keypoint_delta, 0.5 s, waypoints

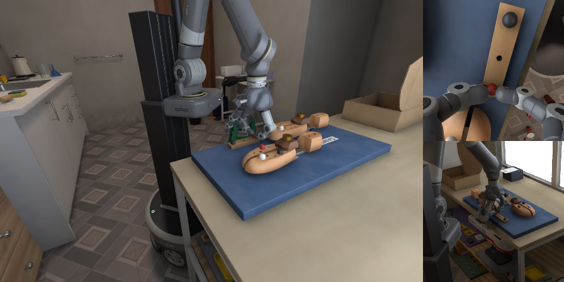R 136 297 644, 0 100 0, -60 0 80, 8, tips 0 -19 158, 30 108 170, 0 13 159, -30 108 169. Base. Camera 343, -2 43 90, 100 5 0

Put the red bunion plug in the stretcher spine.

R504473502495499507505499493t500503498i500493504m500496498r500492505 B500500500
